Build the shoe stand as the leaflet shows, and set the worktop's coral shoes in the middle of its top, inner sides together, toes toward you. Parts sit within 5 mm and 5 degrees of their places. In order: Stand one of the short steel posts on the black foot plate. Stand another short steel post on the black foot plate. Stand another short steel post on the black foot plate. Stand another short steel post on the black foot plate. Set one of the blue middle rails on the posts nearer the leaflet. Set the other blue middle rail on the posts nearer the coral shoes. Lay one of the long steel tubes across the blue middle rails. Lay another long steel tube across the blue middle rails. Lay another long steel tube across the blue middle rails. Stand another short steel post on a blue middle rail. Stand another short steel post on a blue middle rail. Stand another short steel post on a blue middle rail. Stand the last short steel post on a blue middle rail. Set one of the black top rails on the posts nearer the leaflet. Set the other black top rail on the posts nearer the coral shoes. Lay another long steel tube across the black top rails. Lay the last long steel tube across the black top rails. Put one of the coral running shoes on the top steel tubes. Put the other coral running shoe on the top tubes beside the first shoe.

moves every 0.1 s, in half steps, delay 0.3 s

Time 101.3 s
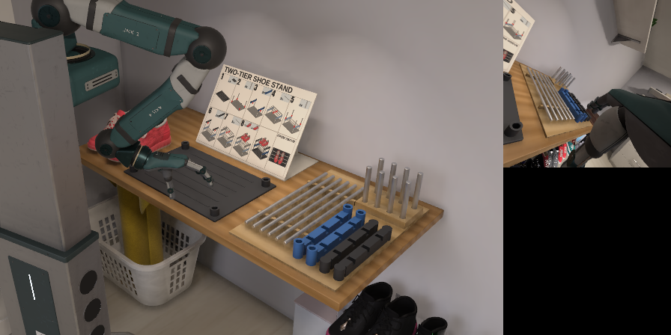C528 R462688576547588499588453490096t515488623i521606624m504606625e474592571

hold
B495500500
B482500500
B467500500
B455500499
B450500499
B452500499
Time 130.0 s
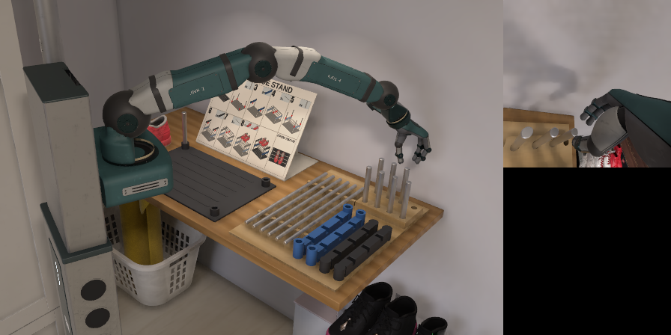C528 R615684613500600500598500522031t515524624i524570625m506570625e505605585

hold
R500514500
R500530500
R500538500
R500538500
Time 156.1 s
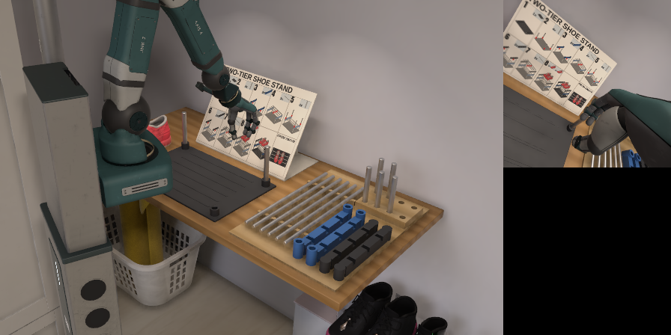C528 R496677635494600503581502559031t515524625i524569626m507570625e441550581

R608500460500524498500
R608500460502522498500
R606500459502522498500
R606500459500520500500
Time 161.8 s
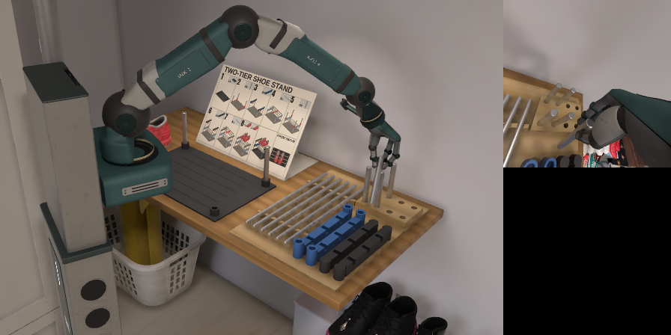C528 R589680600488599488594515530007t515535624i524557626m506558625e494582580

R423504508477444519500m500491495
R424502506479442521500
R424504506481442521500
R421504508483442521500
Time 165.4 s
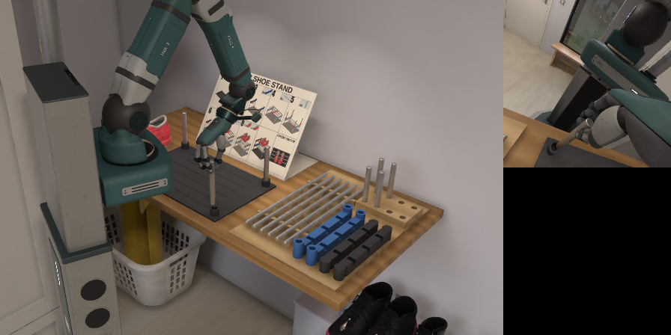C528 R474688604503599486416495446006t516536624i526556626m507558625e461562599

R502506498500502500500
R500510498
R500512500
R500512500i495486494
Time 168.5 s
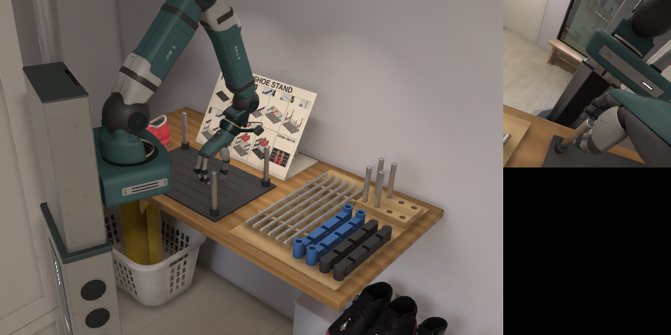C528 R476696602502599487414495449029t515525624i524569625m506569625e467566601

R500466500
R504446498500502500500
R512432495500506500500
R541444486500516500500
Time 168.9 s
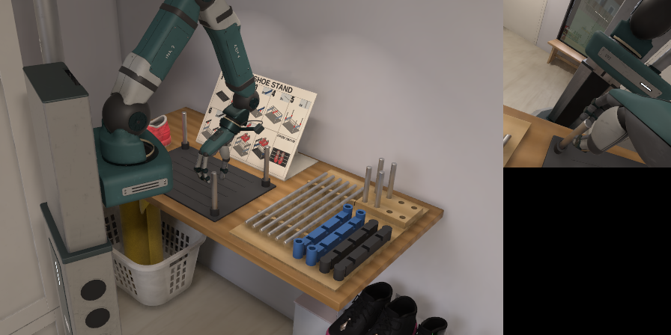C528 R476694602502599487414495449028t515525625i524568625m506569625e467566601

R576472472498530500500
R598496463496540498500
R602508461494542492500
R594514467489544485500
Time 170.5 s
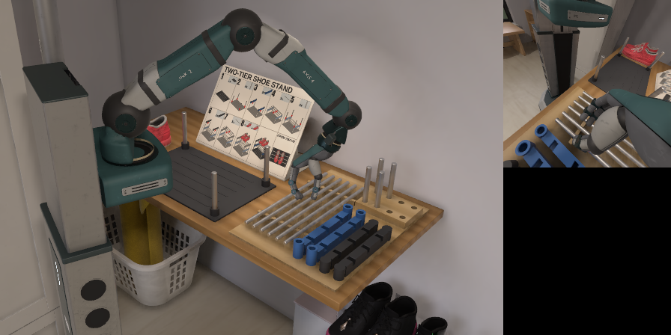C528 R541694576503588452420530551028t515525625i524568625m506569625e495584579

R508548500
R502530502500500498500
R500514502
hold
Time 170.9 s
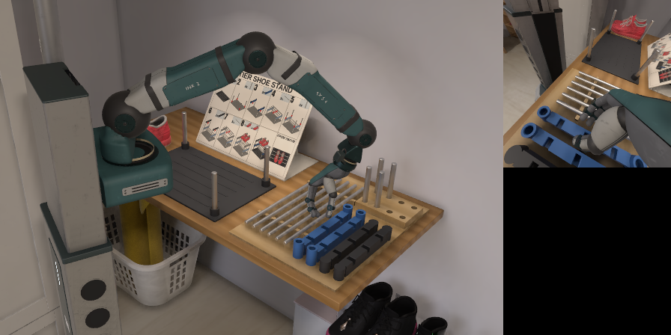C528 R550705573499585447430537561028t515525625i524568625m506569625e503596576

hold
hold
R500512500
R500524500
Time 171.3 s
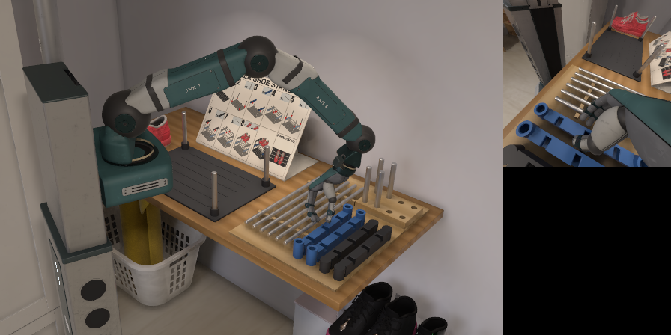C528 R550708573500585448431538561028t515525625i524568625m506569625e504599577

R502530500
R502528500
R502522498
R504514496
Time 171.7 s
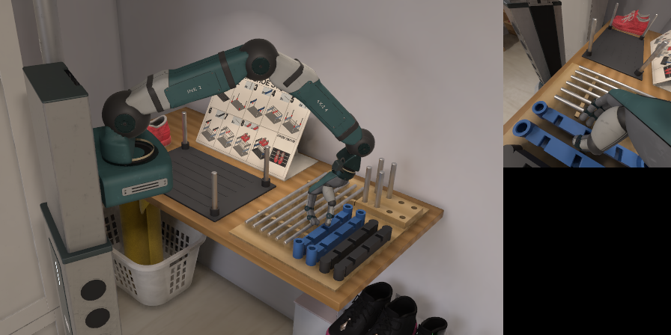C528 R550712573500585448431538561028t515525625i524568625m506569625e505600577

R504510496
R504508496
R504506496
R504504496m501500501
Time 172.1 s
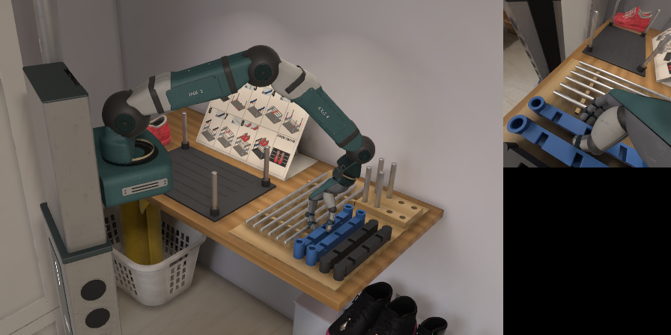C528 R551716573500585448431538561028t515525625i524568625m506569625e506604577

R502504498
R500506500
R500504500m500499500
hold
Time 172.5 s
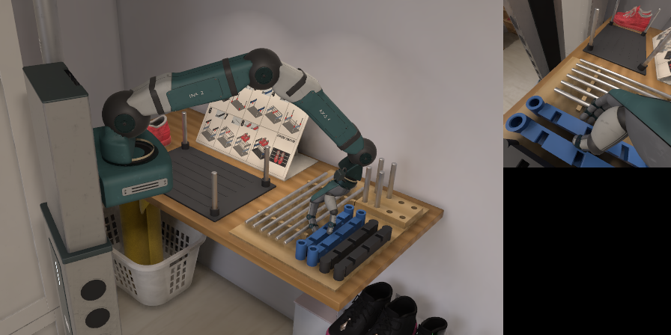C528 R552717572500585448431538561028t515526625i524568625m506569626e507606576

hold
Rt500505500i500496501m500499500
hold
Rt500501500i500495500
Ri500493499
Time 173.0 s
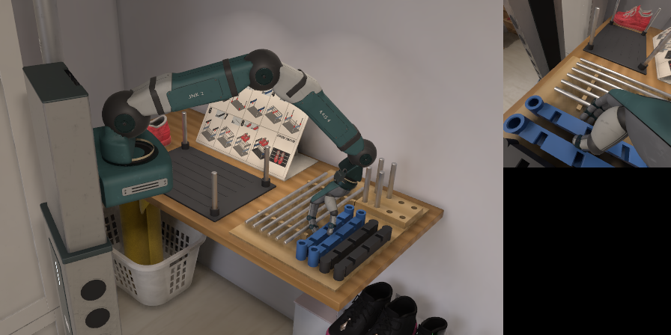C528 R552718572500585448431538562027t515526625i524568625m507568626e507606576

Rt500507498i499496499m499497499
Rt501516496i499494498m499494498
Rt502524493i498492497m499491496
Rt502524492i498490496m500490496
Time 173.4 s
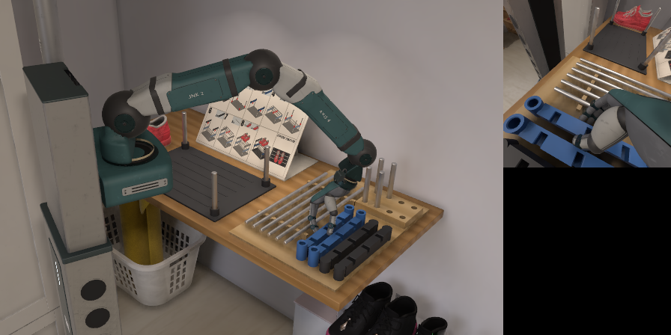C528 R552718572500585448431538562025t515525625i524563626m507567626e507606576

Rt502522493
hold
R500500500
R500488500
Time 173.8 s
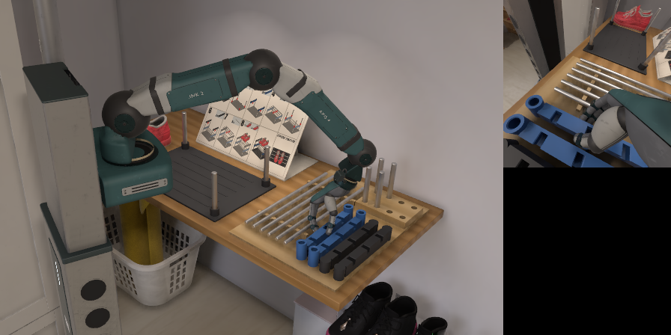C528 R552718572500585448431538562021t515529624i524564625m507566625e507606576

R500474500
R500460500
R500448500
R500430500500500500500
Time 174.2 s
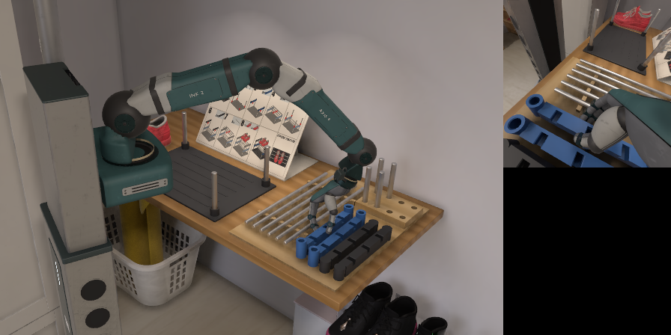C528 R552716572500585448431538561021t515529624i524564625m507566625e507606576

R500414500
R500404500500502500500
R498402502498504500500
R494404508494512496500
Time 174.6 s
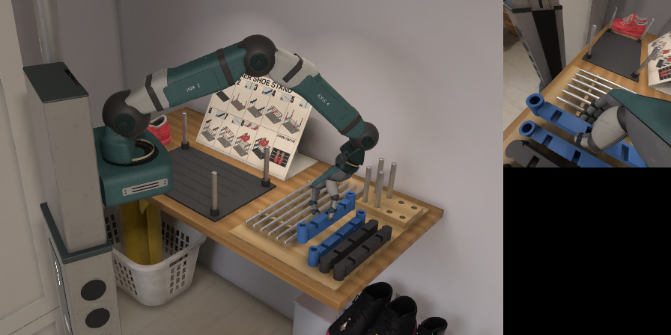C528 R552703572501585448431538561020t515530624i524564625m507566625e504598576

R485410515488524493500
R479440523484534491500
R476474529483542487500
R476492529483546487500
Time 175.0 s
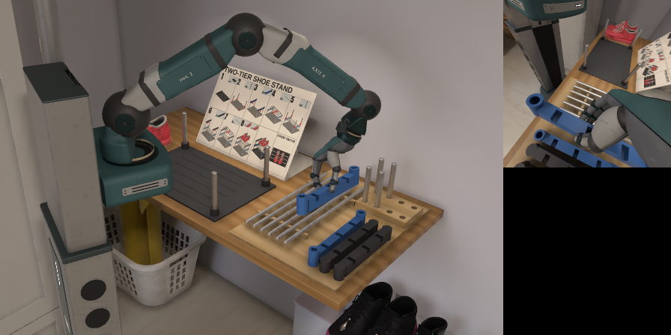C528 R551682573499584445436542565020t515530624i524564625m507566625e497585575

R475496527485546487500
R475496525485546485500
R477496525487548485500
R477496525489548487500
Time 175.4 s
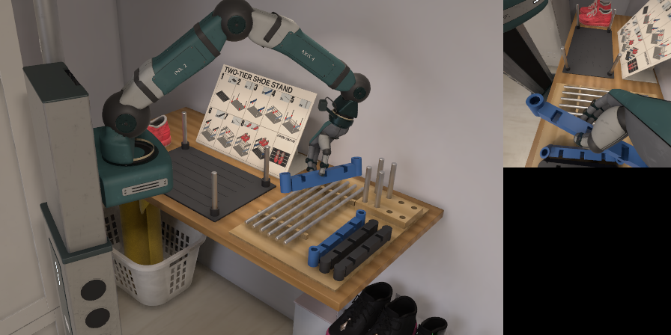C528 R545676579488577437463555575020t515530624i524564625m507566625e490577578

R477496523489548487500
R477496523491548488500
R477494523493548486500
R475496523493548486500
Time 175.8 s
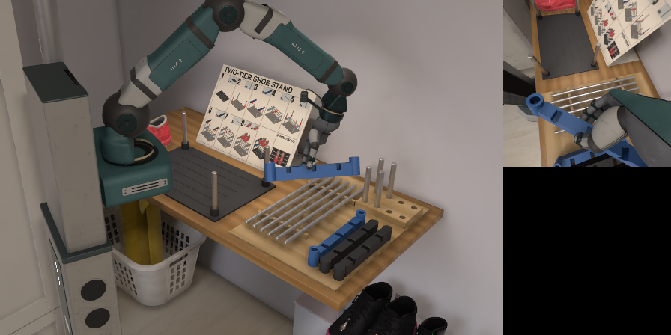C528 R539675585472572437497565576020t515530624i524564625m507566625e485572580

R475496521495548488500
R477494521495550488500
R477494523497550488500
R475494523497548488500
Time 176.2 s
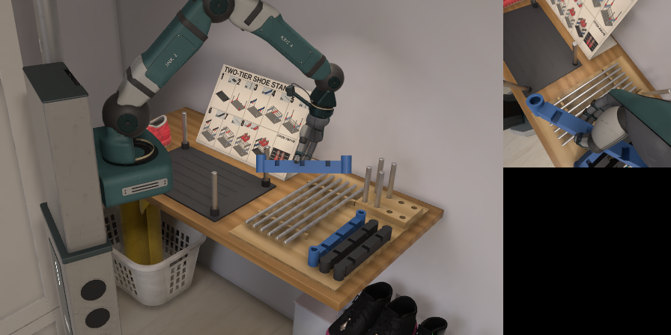C528 R533674591458572445530568566020t515530624i524564625m507566625e479567580

R475494521499550488500
R475494521501550488500
R475494521501548488500
R473494523503550490500
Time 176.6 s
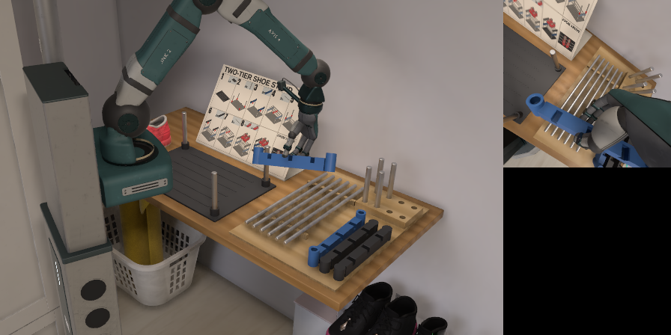C528 R527673596447575462558566547020t515530624i524564625m507566625e473563580

R473494523503550490500
R471494521505550490500
R471494521507550490500
R471494523507550490500
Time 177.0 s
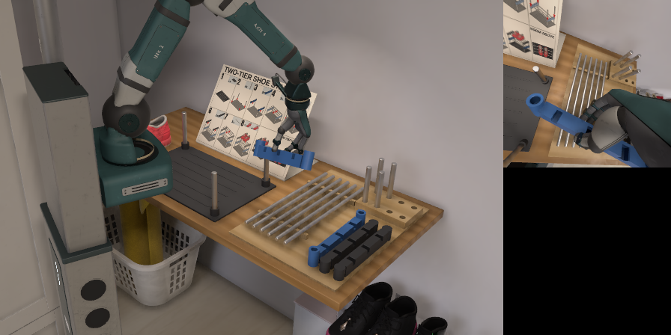C528 R521672602442580484577560522020t515530624i524564625m507566625e465558580

R471494523509548490500
R469494522511548491500
R467494522512550493500
R467494524512550493500
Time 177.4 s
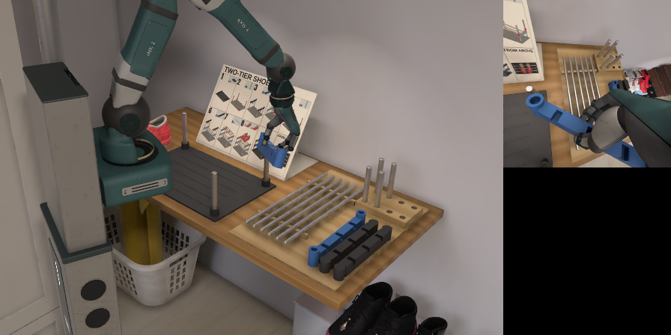C528 R515672608447585509584553493020t515530624i524564625m507566625e457554578

R467496524514548495500
R465496526516548495500
R465496526518548495500
R465500526518546497500
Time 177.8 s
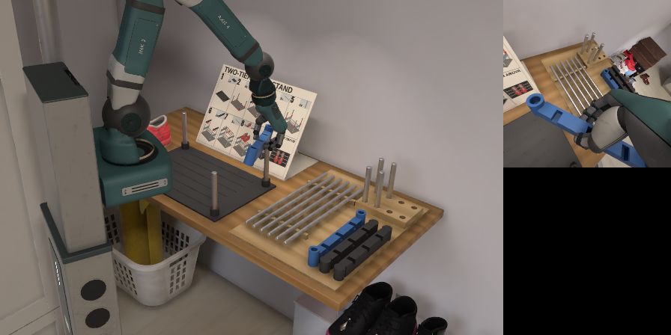C528 R508670614461585534580550467020t515530624i524564625m507566625e447551576

R467508524518540499500
R477528517514528499500
R489546509508514500500
R496548506
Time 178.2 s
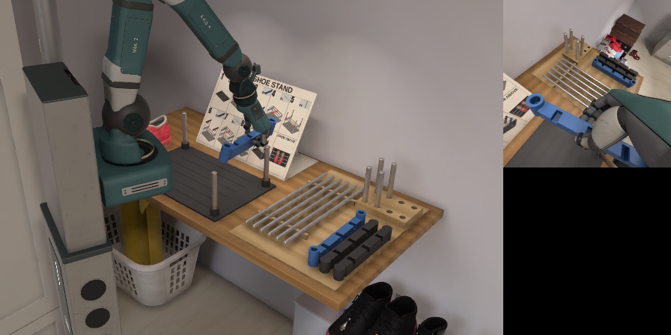C528 R502670620480580556567553448020t515530624i524564625m507566625e439549574

R500536502
R498518498
hold
R500500498
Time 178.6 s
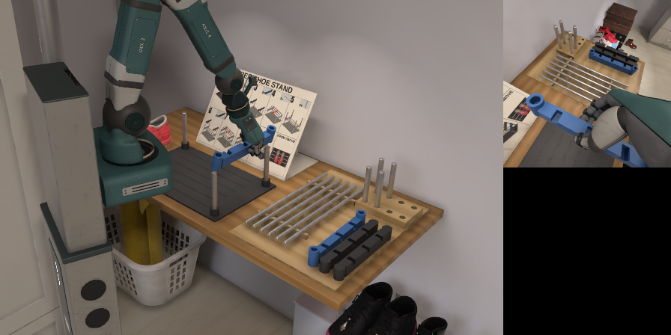C528 R500679623486577562561556444020t515530624i524564625m507566625e443550578

hold
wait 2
R502502500500502502500
R504504502498502504500
R504506502
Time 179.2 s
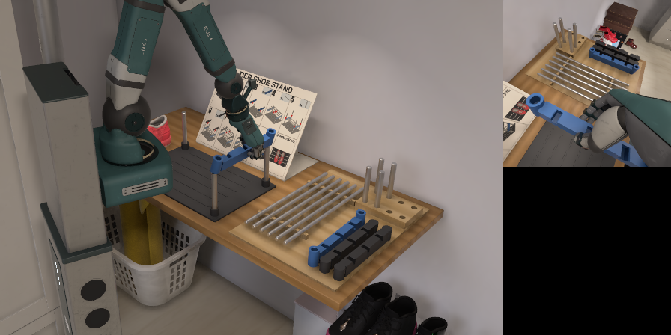C528 R499681622486577562562556444020t515530624i524564625m507566625e446551579

R502506500
R500506500
R498506500
R498506500
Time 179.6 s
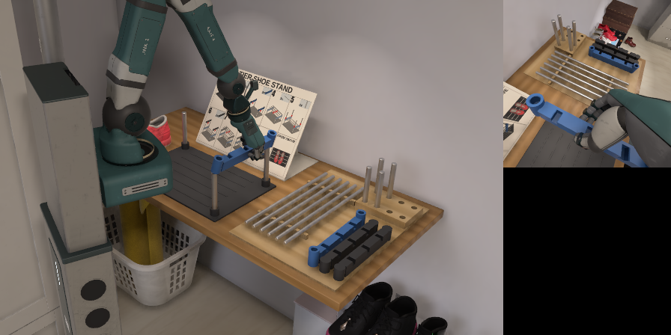C528 R500682623485578561560556443020t515530624i524564625m507566625e447551580

R498504500
R498502502
R496502506500500502500
R494502506
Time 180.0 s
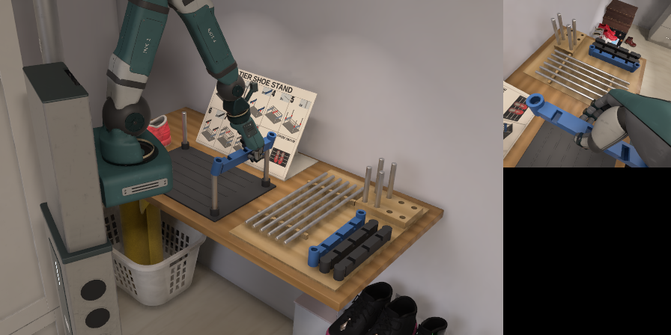C528 R500683623485578561560556443020t515530624i524564625m507566625e448552581

R494500506
R496502504
R498506502
R498506500
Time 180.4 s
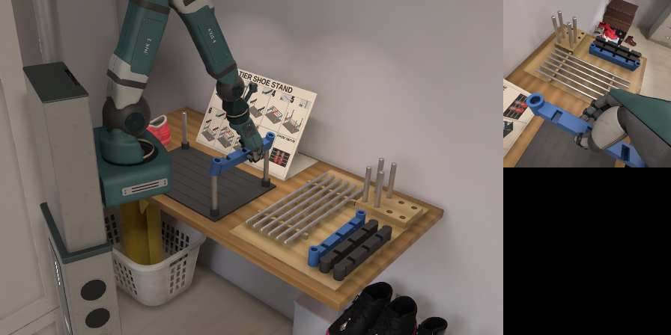C528 R499684624484578561560557443020t515530624i524564625m507566625e449552582

hold
hold
hold
Rt501515496i499492498m499492497
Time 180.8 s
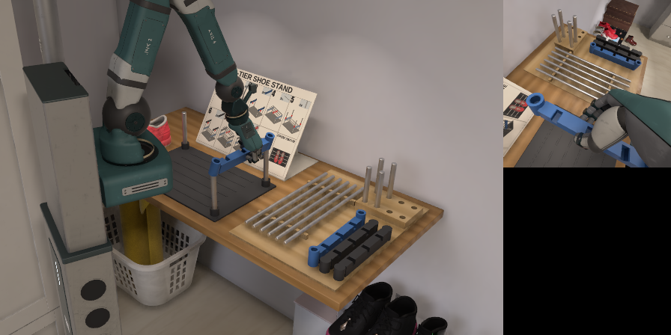C528 R498684624484577561560557443020t515530624i524564625m507566625e449552582

Rt500505499i500497499m500497499
R500500500t500499500i500501500m500501500
Rt500497500i500503500m500503500
Ri500503500m500503500
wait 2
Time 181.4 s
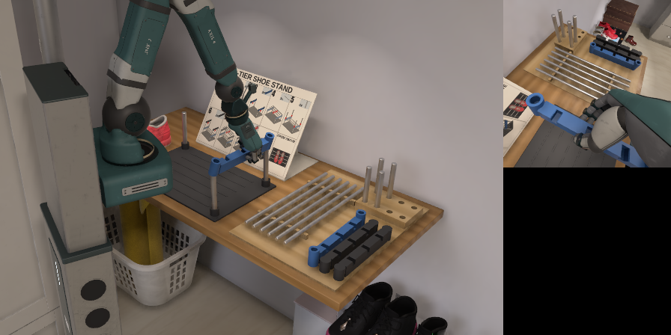C528 R498684624484577561560557443023t515528624i524565625m507567625e449552582

R502496500m500499500
R502492500t500499500i500501500
R500490500
R500492500
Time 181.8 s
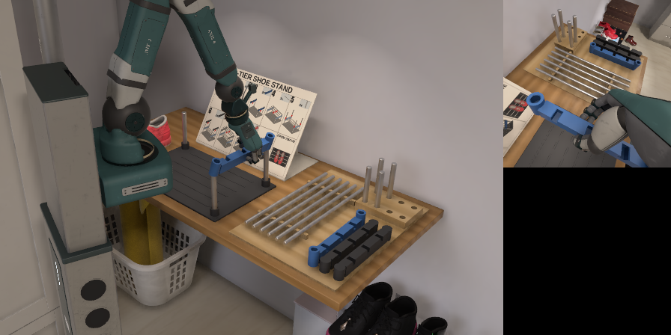C528 R498684624484577561560557443027t515526624i524567625m507570625e449552582

R498494502
R496498504
R492500506502500500500
R494500506
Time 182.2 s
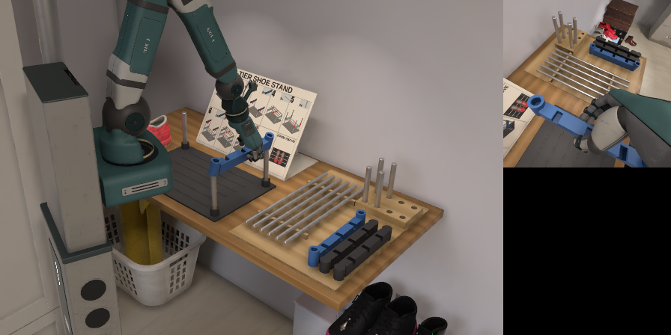C528 R498683624484577561560557443028t515525624i524568625m507569625e448551581

R500502500500500500500
R506502494
R508498494
R506490494
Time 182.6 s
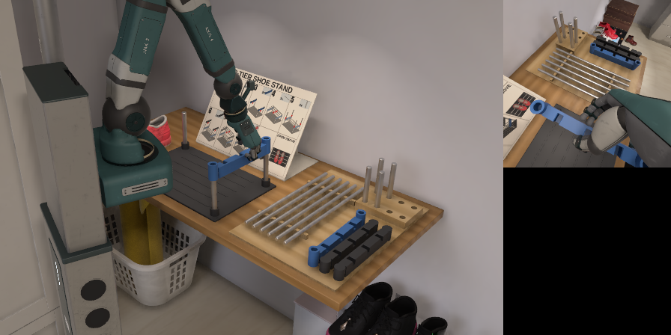C528 R497682625484577562560557444028t515525624i524568625m507569625e447551581

R506472494500500500500
R506460494
R502470496500500500500
R500486498
